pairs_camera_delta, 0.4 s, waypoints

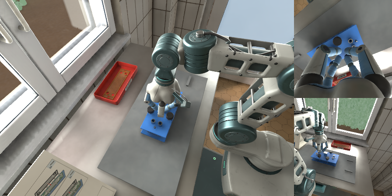R 55 36 614, 1 58 81, -99 -10 8, 19, tips 0 -19 158, 19 0 158, 0 19 157, -19 0 158. Base. Camera 1570, -2 -58 -81

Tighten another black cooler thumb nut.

position x=+15 y=+5 z=-4 rotation rx=-0.9 ry=-31.1 rz=-44.0 thumb thumb_x=+0 thumb_y=+0 thumb_z=+0 index index_x=+0 index_y=+0 index_z=+0 middle middle_x=+0 middle_y=+0 middle_z=+0 ring ring_x=+0 ring_y=+0 ring_z=+0 | base forward=+0 left=+0 turn_left=+0.0
